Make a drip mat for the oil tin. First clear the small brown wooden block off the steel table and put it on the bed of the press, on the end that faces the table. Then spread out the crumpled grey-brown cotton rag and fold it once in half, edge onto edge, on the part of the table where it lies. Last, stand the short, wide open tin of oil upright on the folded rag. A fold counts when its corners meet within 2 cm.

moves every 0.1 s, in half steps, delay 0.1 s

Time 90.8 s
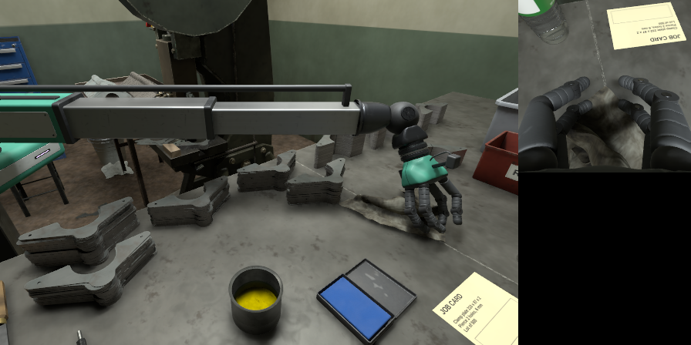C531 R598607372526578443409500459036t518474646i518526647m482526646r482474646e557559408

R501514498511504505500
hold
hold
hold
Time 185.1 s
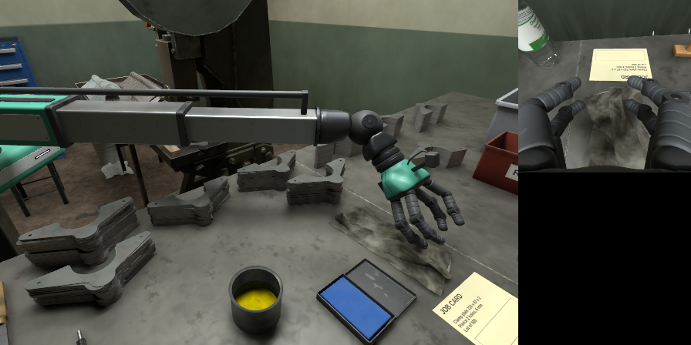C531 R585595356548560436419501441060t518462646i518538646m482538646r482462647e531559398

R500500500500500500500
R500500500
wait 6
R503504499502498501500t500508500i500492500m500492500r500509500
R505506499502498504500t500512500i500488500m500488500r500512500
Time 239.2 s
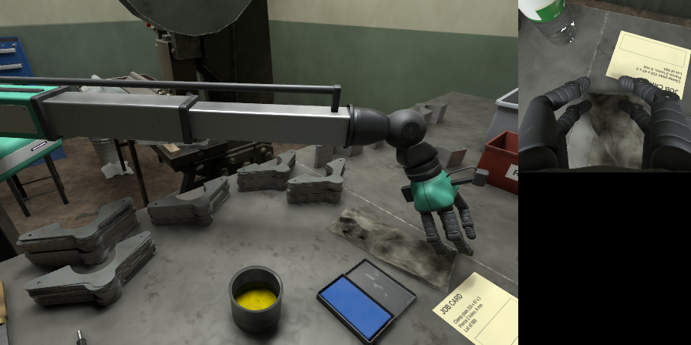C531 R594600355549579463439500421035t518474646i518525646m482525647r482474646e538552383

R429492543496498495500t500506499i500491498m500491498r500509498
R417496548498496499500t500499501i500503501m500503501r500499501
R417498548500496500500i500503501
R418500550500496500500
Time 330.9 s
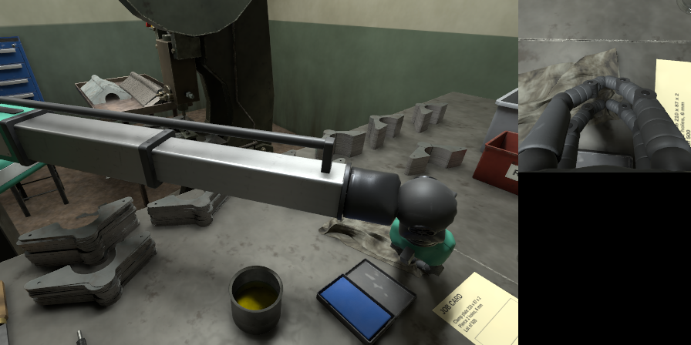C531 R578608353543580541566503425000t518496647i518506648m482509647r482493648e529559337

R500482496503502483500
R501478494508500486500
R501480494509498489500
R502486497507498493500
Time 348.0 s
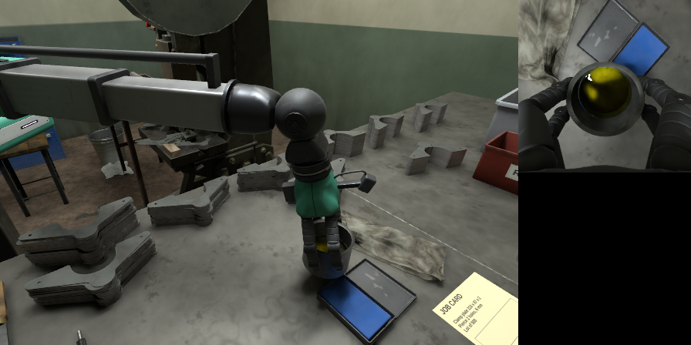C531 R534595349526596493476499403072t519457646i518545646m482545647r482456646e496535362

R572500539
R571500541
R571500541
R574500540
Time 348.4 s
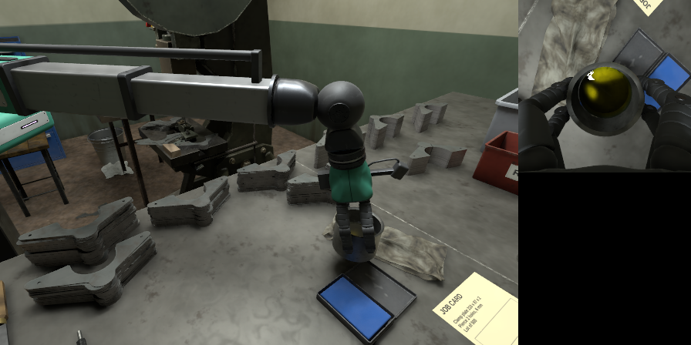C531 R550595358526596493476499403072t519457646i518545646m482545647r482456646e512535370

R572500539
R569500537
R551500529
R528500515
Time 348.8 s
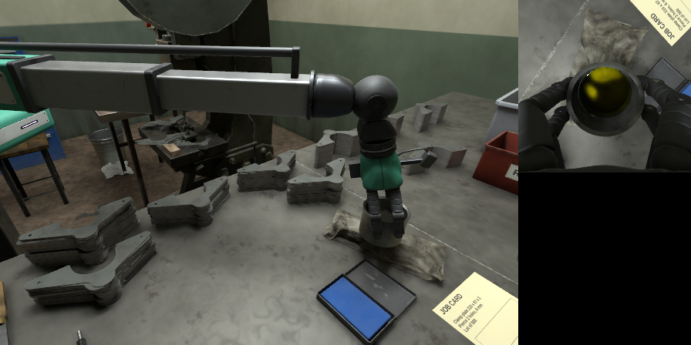C531 R565595367526596493476499403072t519457646i518545646m482545647r482456646e526535376

R510498506
hold
R499500502
hold
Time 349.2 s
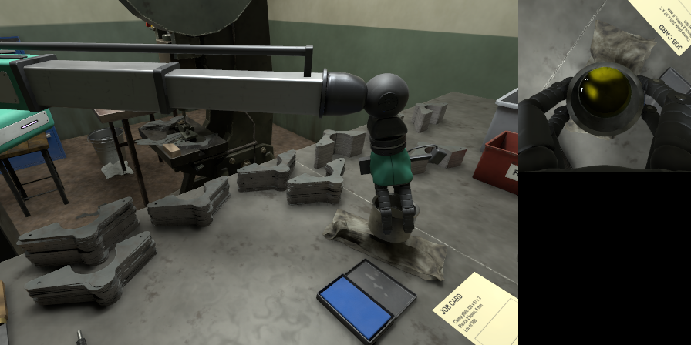C531 R568595368526596493476500403072t519457646i518545646m482545647r482456646e527535377

hold
hold
hold
R498500499
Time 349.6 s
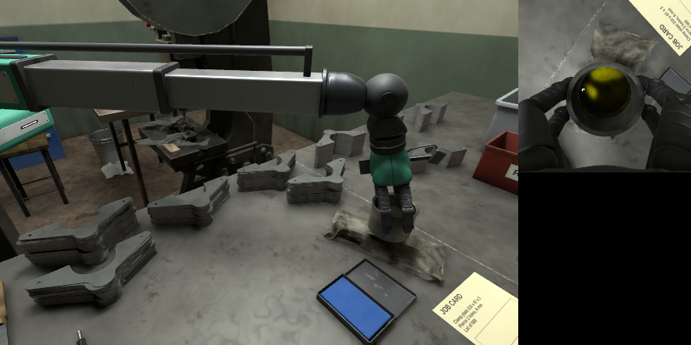C531 R568595368526596493477500403072t519457646i518545646m482545647r482456646e527535377

hold
hold
hold
R500504500
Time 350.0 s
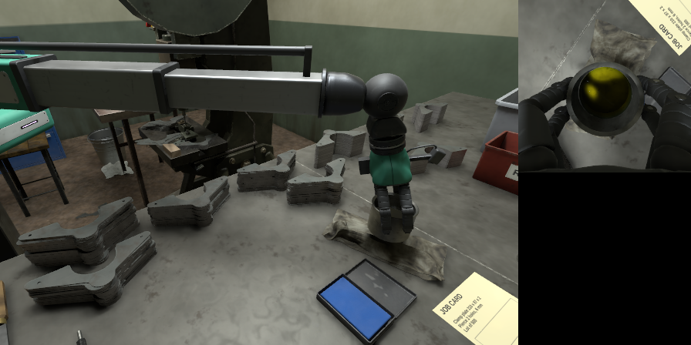C531 R568595368526596493477500403072t519457646i518545646m482545647r482456646e527535377

R500518500e501518498
R500534500e501534498
R500542500e501542498
R500536500e501538498
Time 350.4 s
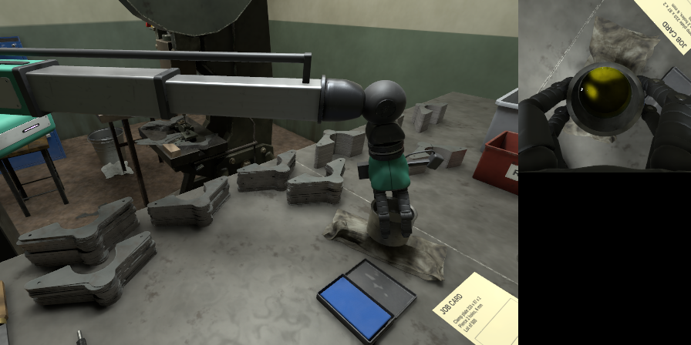C531 R568600368526596493477500403072t519457646i518545646m482545647r482456646e527542377

R500522500e501524498
R500508500
hold
hold
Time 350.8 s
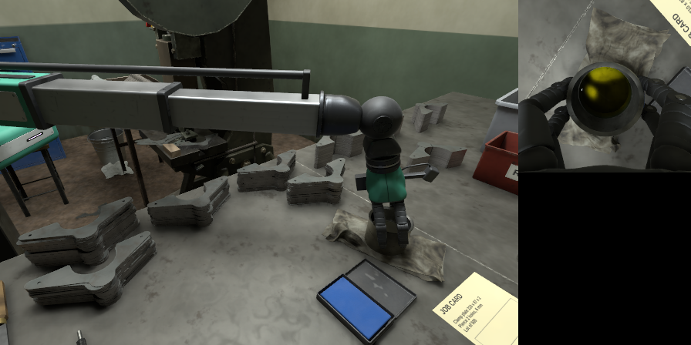C531 R568604368526596493477500403072t519457646i518545646m482545647r482456646e527544377

hold
Rt500513499i500481498m500481498r500520498
Rt500505500i500493500m500493500r500508500
Rt500499500i500501500m500501500r500499500
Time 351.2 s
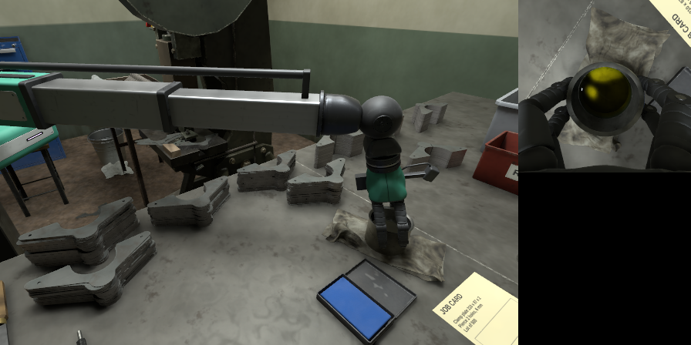C531 R568604368526596493477500403073t519457646i518545646m482545647r482456646e527544377

Rt500498500i500502500m500502500r500498500
Rt500497500i500503500m500503500r500497500
Rt500496500i500503500m500504500r500496500
R500502500t500489500i500510500m500510500r500490500
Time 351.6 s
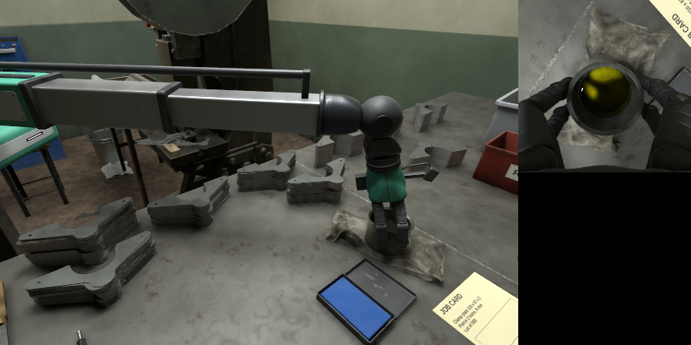C531 R568604368526596493477500403079t519454646i518548646m482548647r482453647e527544377

Rt500485500i500514500m500514500r500485500
Rt500488500i500511500m500510500r500488500
R500500500502500501500
hold
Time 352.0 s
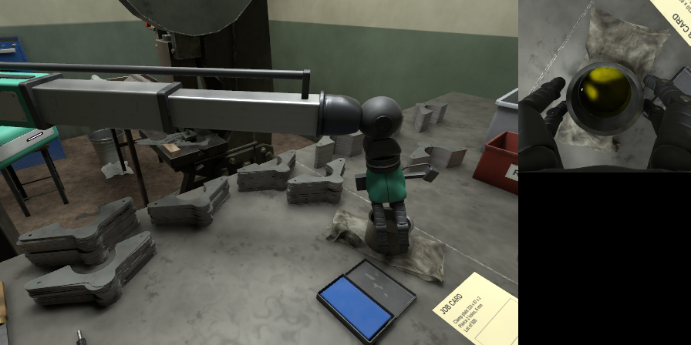C531 R568604368526596493477500403106t519439647i518561647m482561647r482439647e527545377

hold
hold
hold
hold
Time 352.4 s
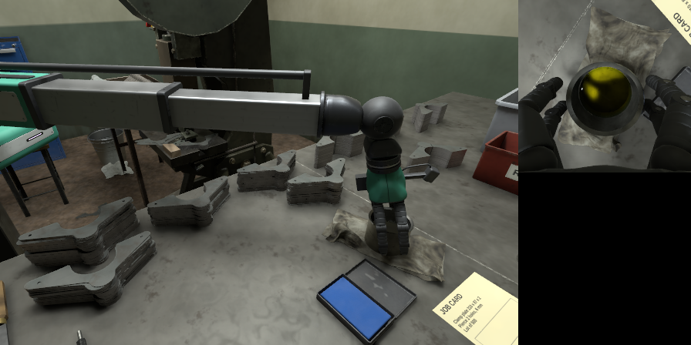C531 R568604368526597494477500403108t519438647i518562647m482561647r482438647e527545377

hold
hold
R497494501498500492500
R497488501496500484500
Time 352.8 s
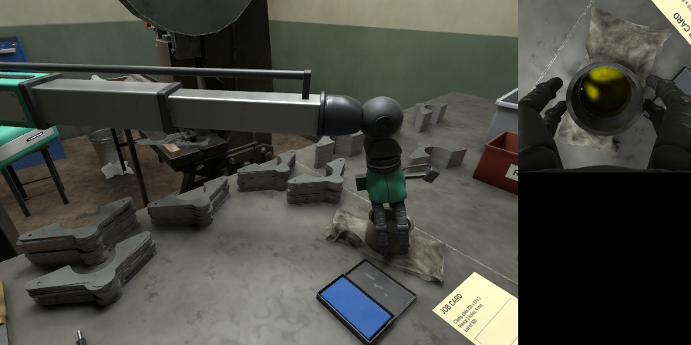C531 R568604368526596494477500403108t519438647i518562647m482561647r482438647e526545377

R495480501494500475500
R495476501491500469500
R489470503492500467500
R486464503492500467500
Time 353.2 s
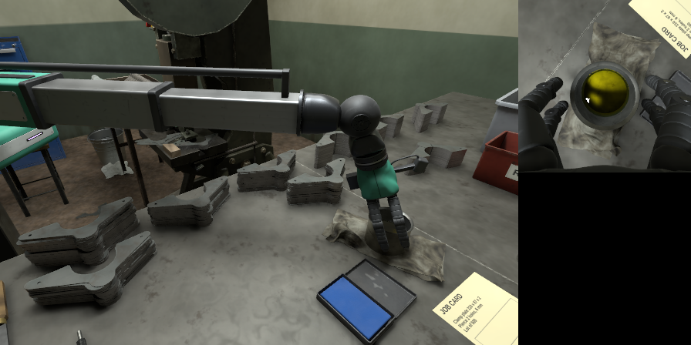C531 R567599368545589489477500403108t519438647i518562647m482561647r482438647e513545380

R479458504492500467500
R466456510492500467500
R442458514493500470500
R420460519493500473500
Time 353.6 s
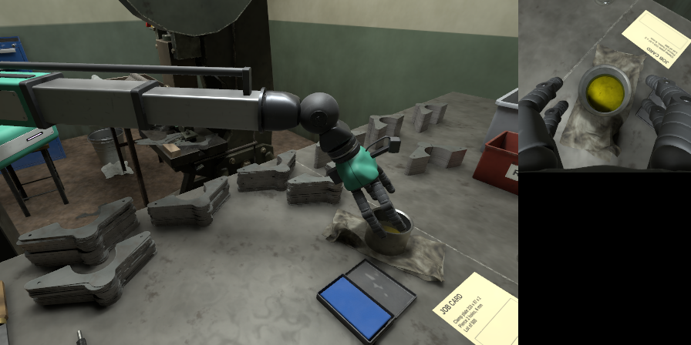C531 R561590370566574484476500403108t519438647i518562647m482561647r482438647e493544385

R410462520494500475500
R413466520495500478500
R431474517496500484500
R455482512497500489500
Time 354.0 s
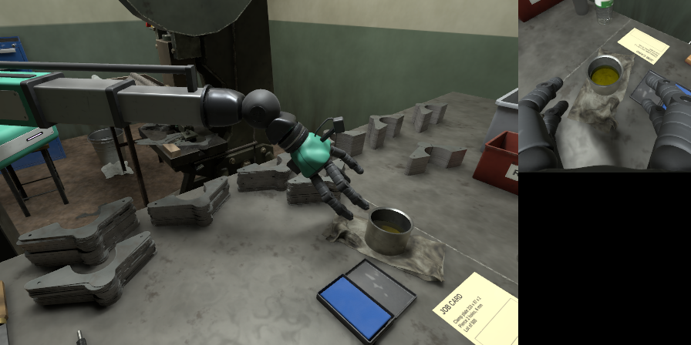C531 R543581374577560481477500403108t519438647i518562647m482561647r482438647e468544390

R478490505499500495500
R495496501499500497500
R501500498
hold
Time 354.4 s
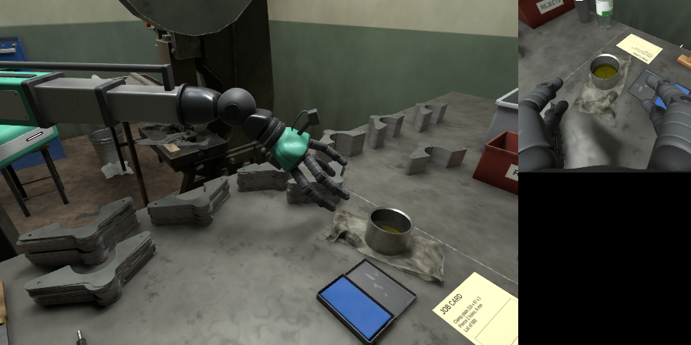C531 R538579375580557481477500403108t519438647i518562647m482561647r482438647e465544391

Rt500506500i500496500m500497500r500503500
R501504498502490501500t500513500i500488500m500489500r500511500
R503506495501480503500t500512500i500488500m500489500r500511500
R506508490500470504500t500508500i500488500m500489500r500511500
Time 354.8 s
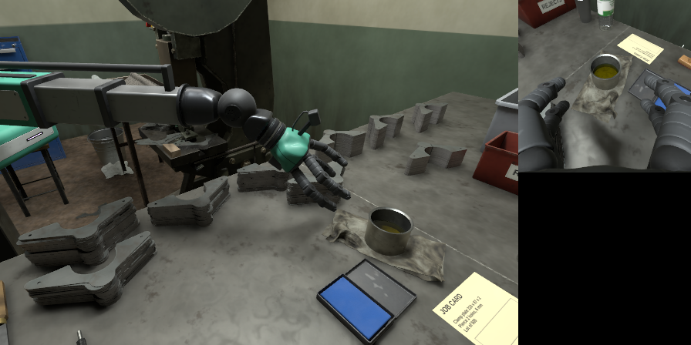C531 R539580375580558485482500402092t519447647i518555647m482555647r482445647e465544388

R506510490500462504500i500488500m500489500r500511500
R506510487500460504500t500503500i500488500m500489500r500511500
R506508490500460504500t500505500i500488500m500489500r500511500
R508508491500460507500t500507500i500488500m500488500r500512500
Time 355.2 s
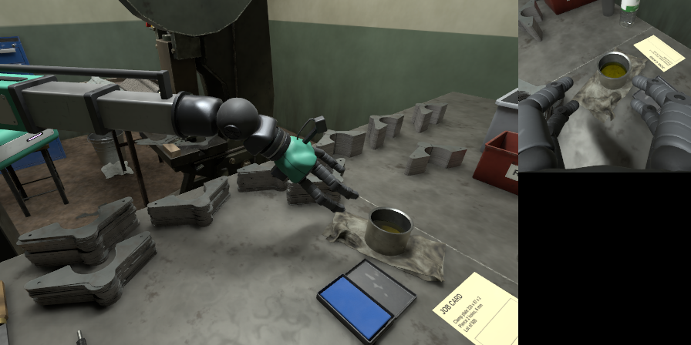C531 R540582373579561507509500400071t519453647i518540647m482542647r482458647e468545373

R506508490499458506500t500508500i500488500m500488500r500512500
R506508490499458506500t500511500i500488500m500488500r500512500
R506510490500460504500t500512500i500495500m500489500r500512500
R505508491498468503500t500512500i500495500m500494500r500506500
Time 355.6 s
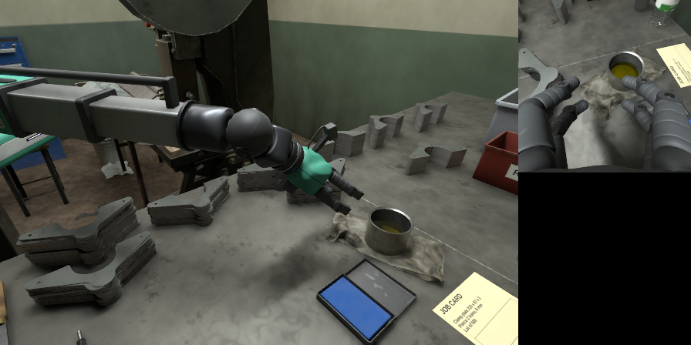C531 R541584372570564531540500408046t519464647i518526647m482528647r482472647e475545359

R503504495498480503500t500512500i500496500m500495500r500505500
R501502498499490502500t500504499i500491498m500492498r500507498
Rt500502500i500498500m500498500r500502500
R500500500t500504499i500495498m500495498r500506498
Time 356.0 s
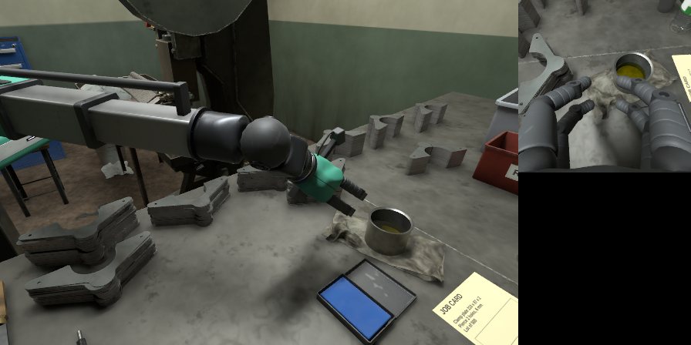C531 R541585371565565539552500415028t519476646i518520646m482520646r482480646e478545355

Rt500510498i500490497m500489497r500511497
R500502500t500501500i500500501m500501500r500500499
R500510500t500498501i500505502m500506502r500494502e502510501
R500526500m500508502e500526500
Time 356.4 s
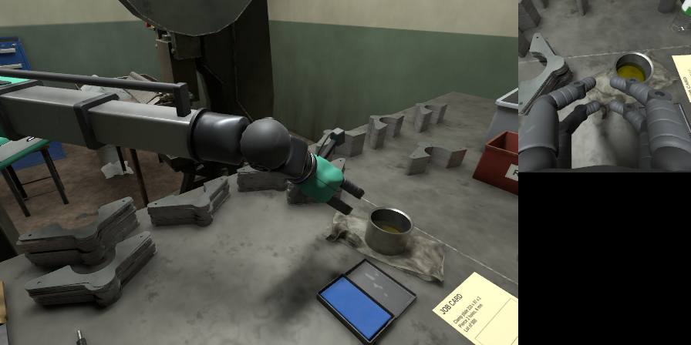C531 R541585371565566539552500415020t519480646i518516645m482516645r482485645e478545356

R500542500e503538499
R500550500i500502500e504544500
R500550500e504544500
R500544500e501542498
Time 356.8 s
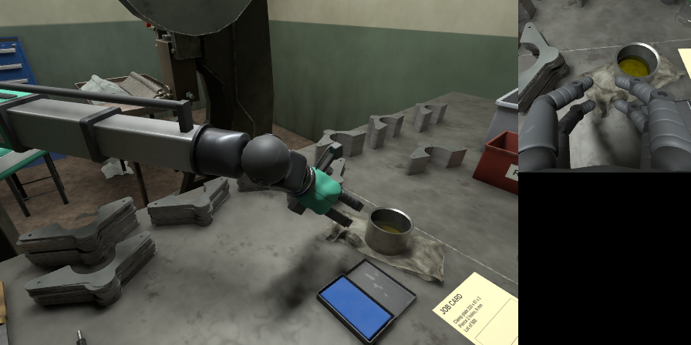C531 R541594371564566539552500415027t519478646i518522647m482522647r482478647e478555356

R500530500e499532497
hold
hold
R503508502496498507500
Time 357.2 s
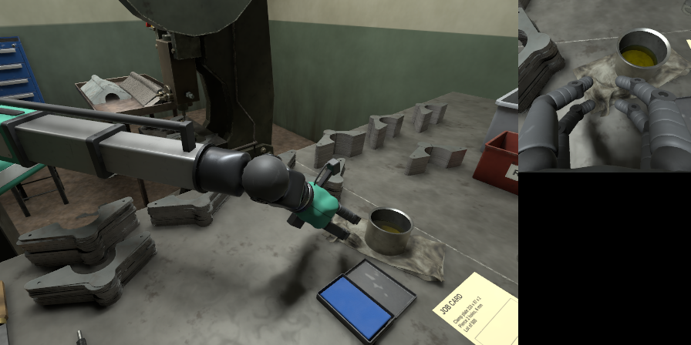C531 R541599371565565539552500415028t519478646i518522647m482522647r482478647e478559356

R509522505493494512500
R510532506489494519500
R509536505486498522500
R506528506489498519500
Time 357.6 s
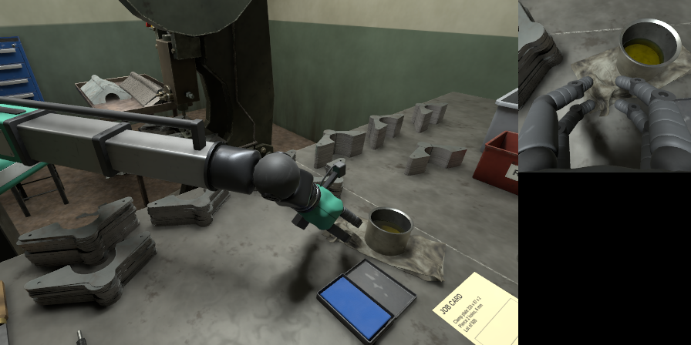C531 R543605372556574537555500416028t519478646i518522647m482522647r482478647e486559358

R503516502493498512500
R500508500
hold
hold
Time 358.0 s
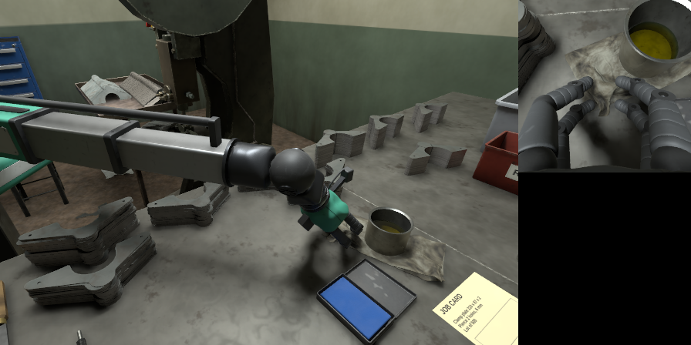C531 R543608372550580533555500417028t519478646i518522647m482522647r482478647e489559359

hold
Rt500505500i500495500m500495500r500506500
hold
Rt500505500i500495500m500495500r500506500
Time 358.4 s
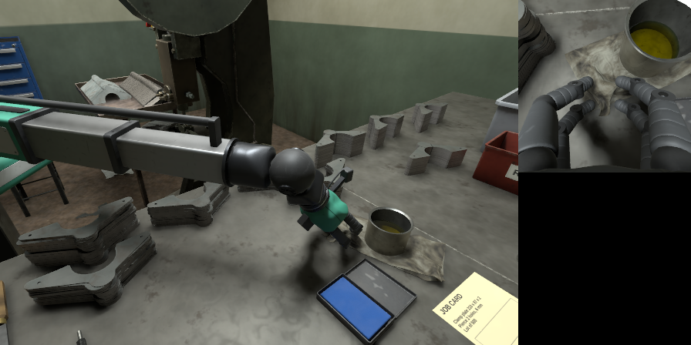C531 R543608372550580533555500417023t519481647i518520647m482520647r482481647e489559360

Rt500505500i500495500m500495500r500506500
Rt500505500i500495500m500495500r500506500
Rt500505500i500495500m500495500r500506500
Rt500505500i500495500m500495500r500506500
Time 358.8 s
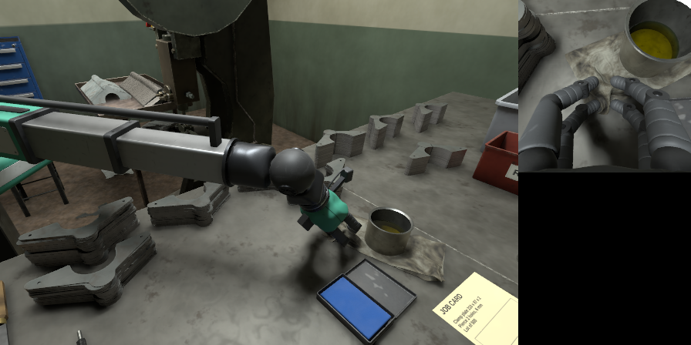C531 R543608372550580533555500417011t519487646i518514647m482514647r482488647e489559360

Rt500505500i500495500m500495500r500506500
Rt500505500i500495500m500495500r500506500
R500500500t500505500i500495500m500494500r500506499
Rt500505500i500495500m500493499r500507499
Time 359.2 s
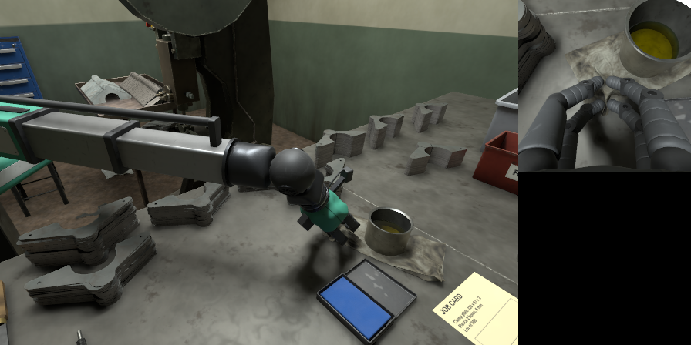C531 R543608372550580533555500417000t519493647i518508647m482510648r482493648e489559360

Rt500505500i500494500m500492499r500507499
Rt500506499i500493499m500497498r500504498
Rt500503499i500495498m500494498r500507497
Rt500510495i500485493m500483493r500517492
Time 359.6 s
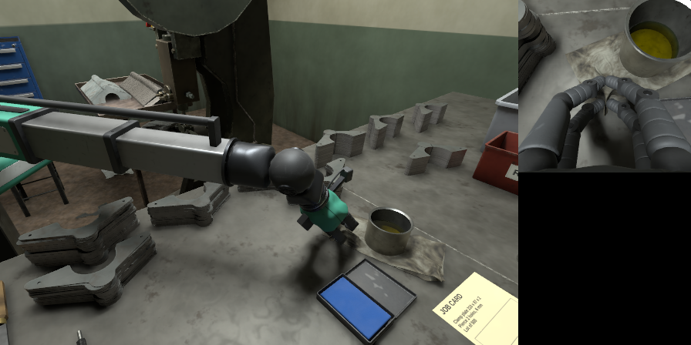C531 R543608372550580533555500417000t519495648i518508649m482510648r482493649e489559359

Rt500519489i500472483m500470484r500530483
Rt500524485i500465477m500463477r500537476
Rt500525484i500463475m500461474r500540473
Rt500526483i500462473m500460472r500541471
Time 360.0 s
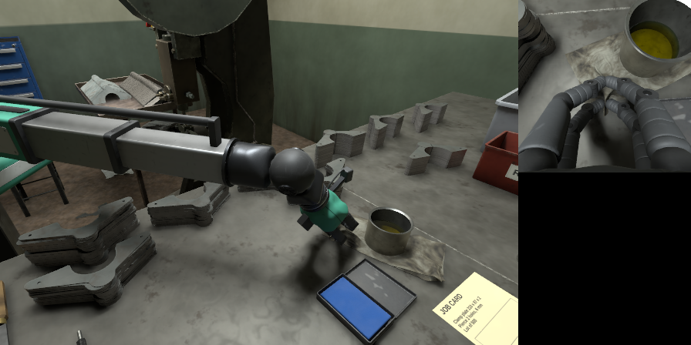C531 R543608372550580533555500417000t519497647i518507648m482509648r482493648e489559360

hold
hold
Rm500460473
hold
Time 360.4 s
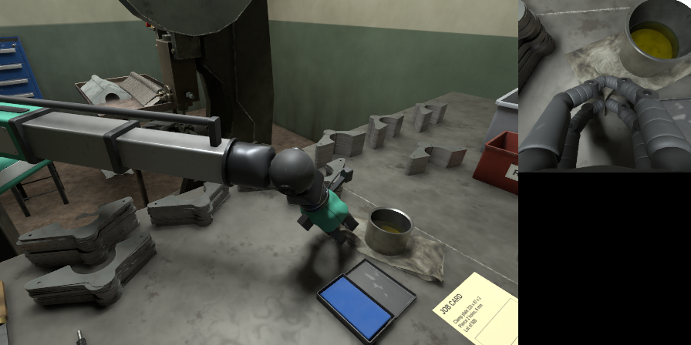C531 R543608372550580533555500417000t519497646i518507648m482509648r482493648e489559360

hold
hold
hold
hold
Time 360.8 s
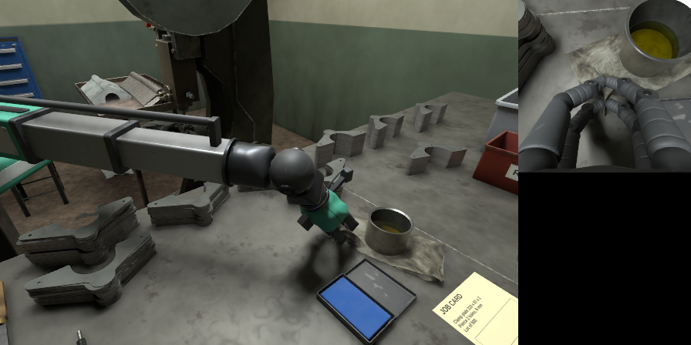C531 R543608372550580533555500417000t519497646i518507648m482509648r482493648e489559360

hold
hold
hold
R498494503502506497500
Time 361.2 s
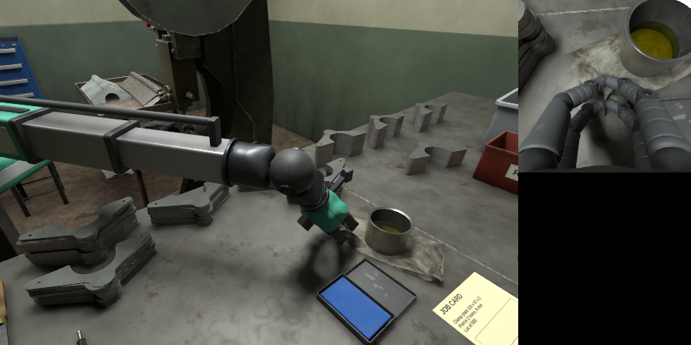C531 R543608372550580533555500417000t519497646i518507648m482509648r482493648e489559360

R496488507505512491500
R494486513504518490500
R494488517502522492500
R492494521502526497500
